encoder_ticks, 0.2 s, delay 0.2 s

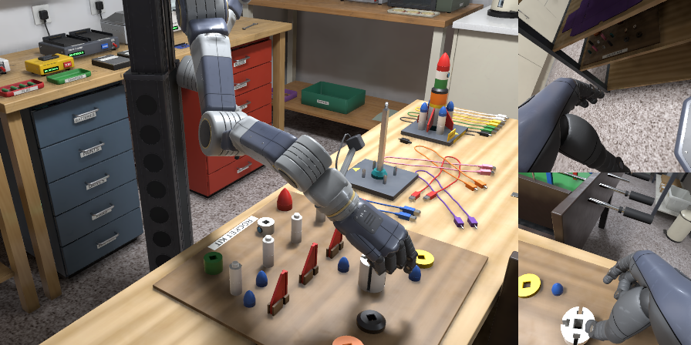R joints 67 50 -15 49 45 -71 -18, 480 -633 893, 22 34 -91, 84 -55 -1, 38, tips 15 11 125, 15 83 125, 6 44 74, -10 40 67, -21 39 60. L joints 66 -41 18 94 58 -62 -112, 124 254 652, 0 0 -100, -100 0 0, 96, tips 15 12 123, 21 -106 124, 4 -106 125, -13 -107 122, -28 -104 102. Torso joints 608. Base. Camera 360 -1380 1428, -12 88 -45, 99 13 -1
2806,2615,1881,2602,2564,1243,1843,38,15,11,125,15,83,125,6,44,74,-10,40,67,-21,39,60,2802,1579,2258,3114,2704,1341,769,96,15,12,123,21,-106,124,4,-106,125,-13,-107,122,-28,-104,102,608,0,0,2048

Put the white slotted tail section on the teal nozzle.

2811,2608,1880,2617,2569,1231,1831,38,15,10,125,15,83,125,6,44,74,-10,40,67,-21,40,60,2802,1579,2258,3114,2704,1341,769,96,15,12,123,21,-106,124,4,-106,125,-13,-107,122,-28,-104,102,608,0,0,2048
